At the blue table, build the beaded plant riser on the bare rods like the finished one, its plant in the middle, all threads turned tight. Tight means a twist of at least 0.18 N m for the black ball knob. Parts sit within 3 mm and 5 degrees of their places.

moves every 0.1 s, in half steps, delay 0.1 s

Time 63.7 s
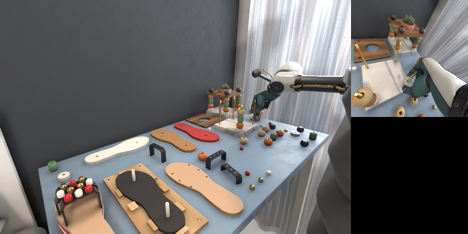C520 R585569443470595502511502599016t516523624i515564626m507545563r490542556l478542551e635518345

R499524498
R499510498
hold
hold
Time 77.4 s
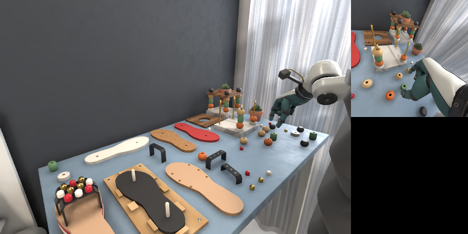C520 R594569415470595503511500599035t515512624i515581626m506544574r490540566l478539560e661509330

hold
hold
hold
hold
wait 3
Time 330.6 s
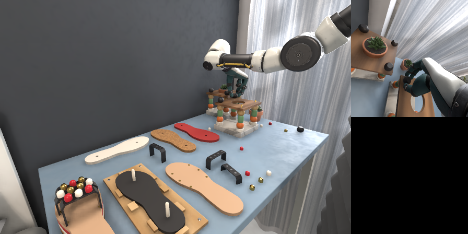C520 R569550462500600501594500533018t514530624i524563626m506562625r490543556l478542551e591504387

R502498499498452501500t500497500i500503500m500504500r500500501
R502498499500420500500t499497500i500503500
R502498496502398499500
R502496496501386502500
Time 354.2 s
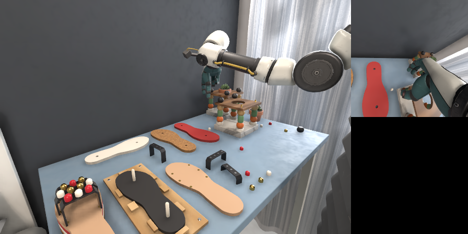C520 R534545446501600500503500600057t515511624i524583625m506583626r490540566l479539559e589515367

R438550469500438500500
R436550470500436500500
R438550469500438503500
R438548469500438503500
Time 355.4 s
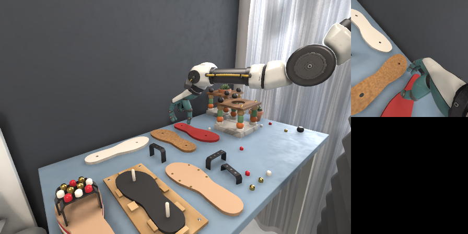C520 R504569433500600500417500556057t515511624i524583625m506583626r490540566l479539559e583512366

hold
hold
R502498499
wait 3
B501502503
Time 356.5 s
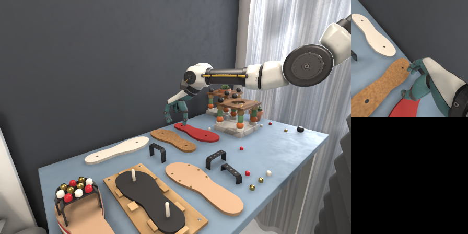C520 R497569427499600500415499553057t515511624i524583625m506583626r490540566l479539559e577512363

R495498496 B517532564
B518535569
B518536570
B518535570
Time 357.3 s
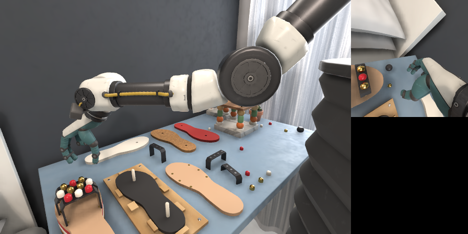C520 R431569358500600500402500518057t515511624i524583625m506583626r490540566l479540559e530512330

B504507515
hold
hold
hold
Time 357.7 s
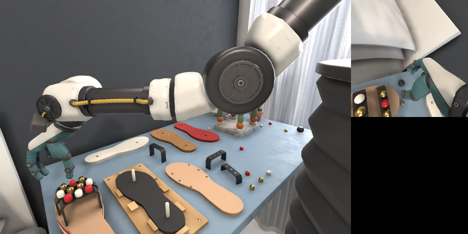C520 R423569345500600500401500512057t515511624i524583625m506583626r490540566l479540559e525512323

hold
hold
hold
hold
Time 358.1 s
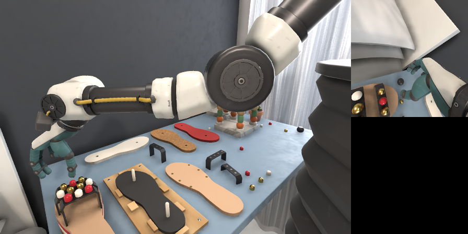C520 R424569347500600500401500512057t515511624i524583625m506583626r490540566l479539559e524512324

hold
hold
hold
R497500490
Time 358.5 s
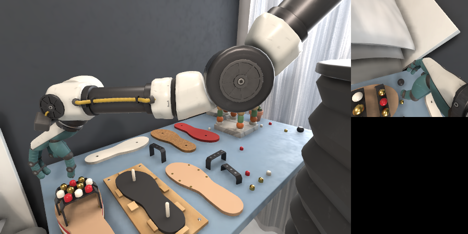C520 R424569346500600500401500512057t515511624i524583625m506583626r490540566l479540559e524512324

R493506483500498500500
R494512485
R499516491
R502512496
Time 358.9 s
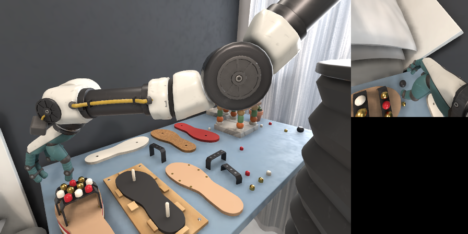C520 R423571345500600500401500511057t515511624i524583625m506583626r490540566l479540559e523510323

hold
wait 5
Rt500499500
hold
R503504500t500505500i499495500m500495500
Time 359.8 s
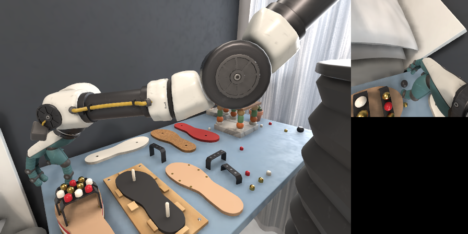C520 R423573344500600500401500511056t515512624i524583625m506583626r490540566l479539559e523510323

R503516508
R501526512i500495500m500495500
R499530513t500504500i500495500m500494500
R500530507t500504500i500495500m500494500
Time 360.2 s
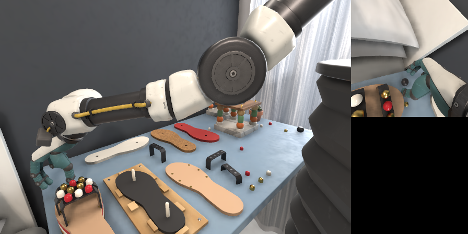C520 R423577346500600500401500511047t515516624i524578625m506577626r490540566l479539559e521509324

R501528502t500504500i500495500m500494500
R502518499t500504500i500495500m500494500
Rt500504500i500495500m500494500
Rt500504500i500495500m500494500
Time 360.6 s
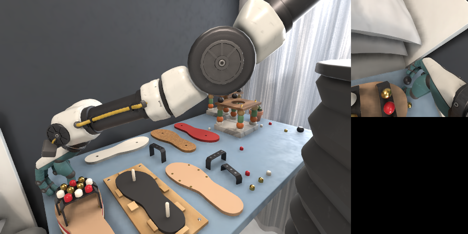C520 R423583347500600500401500511035t515521624i524571625m506570626r490540566l479540559e518505325

Rt500504500i500495500m500494500
Rt500504500i500495500m500494500
Rt500505500i500495500m500494500
Rt500505500i500495500m500494500
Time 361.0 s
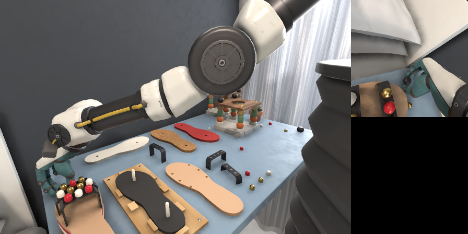C520 R423583347500600500401500511025t515525624i524566625m506563626r490540566l479539559e518505325

Rt499500500i500495500m500499499
Rt500503500i500499500m500498499
Rt500509498i500498499m500496498r500500499
Rt501514496i499497498m500494497r500500497l500500497
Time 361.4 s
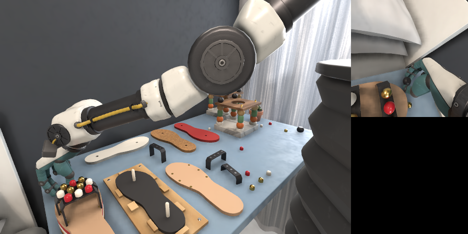C520 R423583347500600500401500511021t515525625i524562626m506561626r490540566l479539559e518505325

Ri499495498m500494497
R502480499t501513496i499494498m500492497r500500497
R504462499502498499500t501513497r500500497l501501498
R515448511502488499500r500500497l501501498
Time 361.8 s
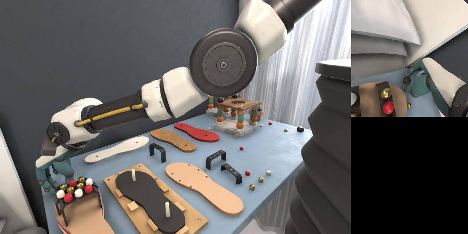C520 R423581347500600500401500511019t515528624i524563625m506560625r490540563l479540556e519506325

R531444522500476500500r500500497l500501498
R551444542500458500500i499494499r500500497l500500498
R567446555500444500500t501515496l500500498
R576444563500436500500r500501497l500501498
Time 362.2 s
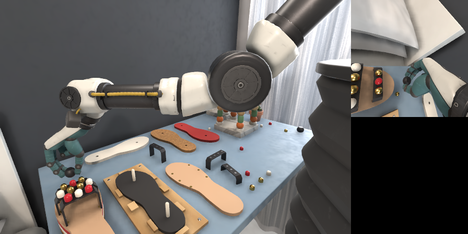C520 R430571354500600501401500490019t516527624i524562625m506560626r490540559l479541554e527513330

R578442567500432500500i499493498l500501498
R578440567497430500500
R579442564497432500500r499501499
R580440565499432498500
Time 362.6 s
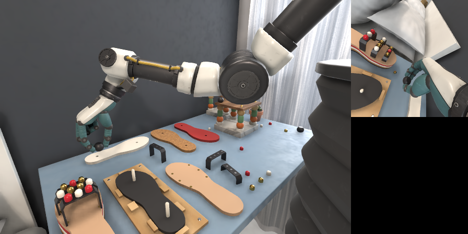C520 R445560367500600501416500445019t516527624i524562625m506560626r490541557l478542551e536515349

R578442567499432498500
R576442566499434498500r500501499
R572448561499440498500
R558456549500452500500
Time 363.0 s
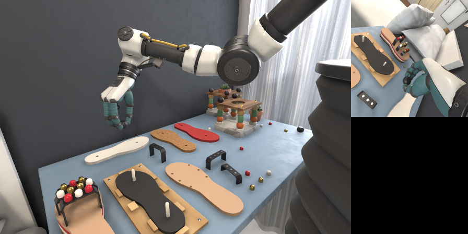C520 R460549381500600501450500413019t516527624i524562625m506560626r490542556l478542551e540507365

R541468532499468498500
R522480516499484498500
hold
hold
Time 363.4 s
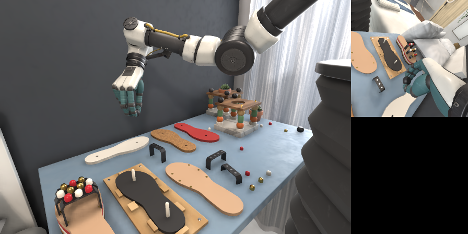C520 R467544387500600500468500405019t516527624i524562625m506560626r490542556l478542551e540502371

hold
B500500498
B500500490
B500500478
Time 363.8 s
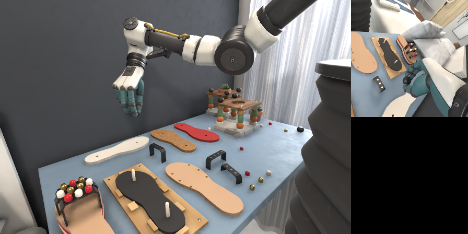C520 R468544388500600500468500405019t516527624i524562625m506560626r490542556l478542551e540501372

B500500466
B500500455
B500500445
B500500437
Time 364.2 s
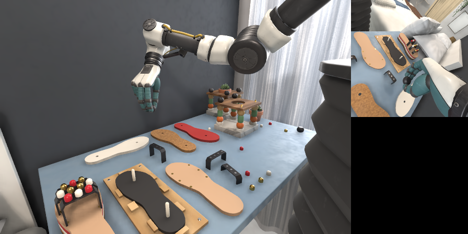C520 R482544400500600500457500410019t516527624i524562625m506560626r490542556l478542551e549501375

B500500431
B499500427
B499500424
R502496496 B500501424
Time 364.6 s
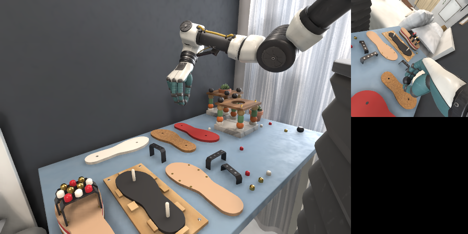C520 R510544417500600500439500421019t516527624i524562625m506560626r490542556l478542551e571501378

B500501427
B500500429
R499496496500498500500 B500500436
B500500444
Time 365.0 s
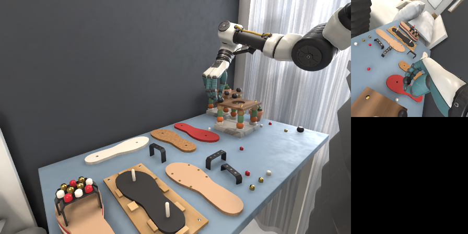C520 R543544428500600500423500436019t516527624i524562625m506560626r490542556l478542551e594501376

B500500452
B500500463
B500500476
B500500488
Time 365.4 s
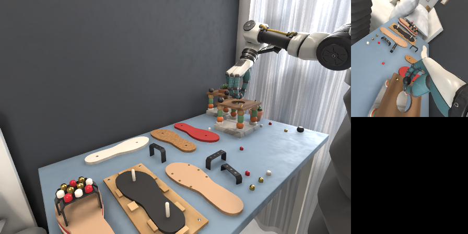C520 R564544431500600500416500446019t516527624i524562625m506560626r490542556l478542551e609501373

hold
hold
hold
Rm500494498
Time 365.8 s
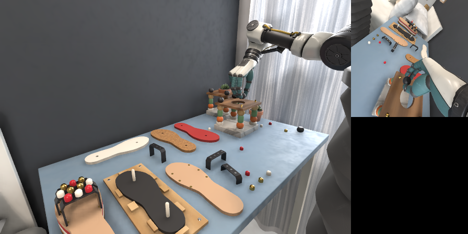C520 R566544431500600500415500447019t516527624i524562625m506560626r490542556l478542551e611501372

hold
hold
R491498494500498500500
R484500495
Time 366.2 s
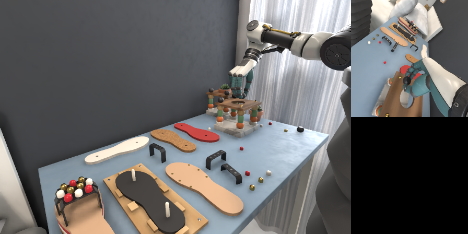C520 R566544431500600500415500447019t516527624i524562625m507560626r490542556l478542551e611501372

R484504495500498500500
R489508495
hold
hold
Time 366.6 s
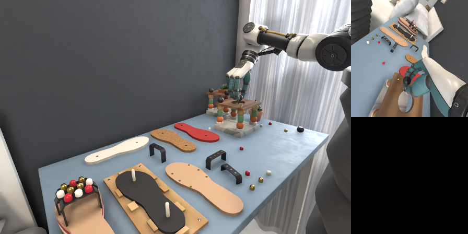C520 R563546430500600500416500446019t516527624i524562625m507560626r490542556l478542551e608502372

R500496497
hold
hold
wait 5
R503500488503500498500
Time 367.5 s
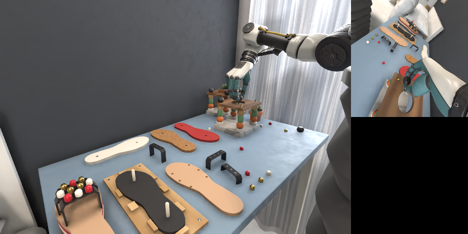C520 R563546430500600500416500446019t516527624i524562625m507560626r490542556l478542551e607502372

R507502480505500496500
R508504474505500496500
R508502477503500498500
R504504485
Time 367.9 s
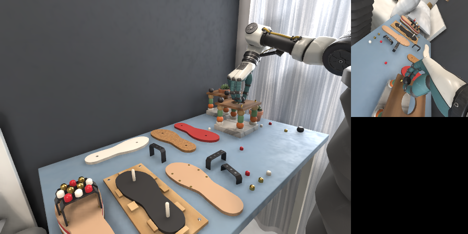C520 R564547427502600503416503446019t516527624i524562625m507560626r490542556l478542551e611505369

R501504492
R499506496
R498506497
R499506498
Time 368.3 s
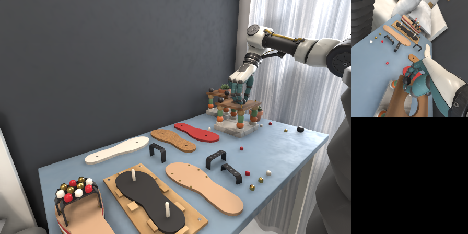C520 R565548426502600503416503446019t516527624i524562625m507560626r490542556l478542551e613506368

R500504497
R500502497
hold
Rt502510498i499494498m499494498
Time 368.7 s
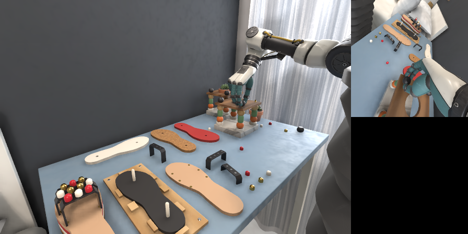C520 R564550426502600503416503446019t515528624i524563626m507560626r490542556l478542551e612506368

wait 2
R502496499502544499500m500495498
R503498500500586497500
R504496499500608500500
R504498499501608502500t501512497i498492497m500493497
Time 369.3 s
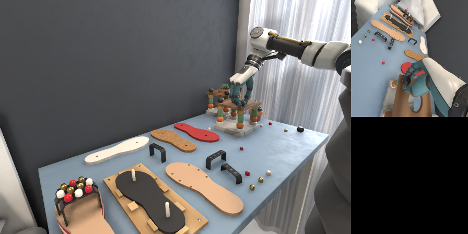C520 R565550426504600502404505472019t516528624i524563626m506560626r490542556l478542551e620509364

R503498498501606502500t501513497m500492497
R502498499500608500500i498491497
R502498499500610500500
R503498498500614500500
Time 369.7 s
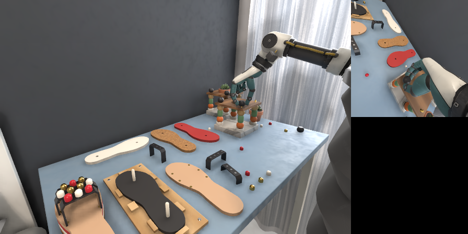C520 R565550426504600499407504537018t516529624i524564625m507561626r490542556l478542551e630515353

R503498498502616499500
R503498498502618499500
R503498498502618499500
R505498496500618497500
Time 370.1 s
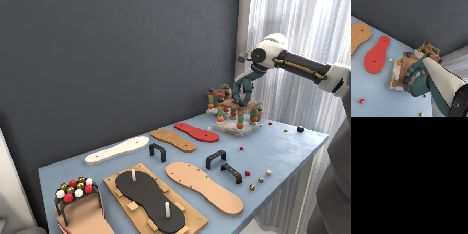C520 R566550426502600496462504592018t516528625i524563625m507560626r490542556l478542551e616525342

R504498495500618497500
R502498496500616497500
R502498496500616497500
R501498494502616499500
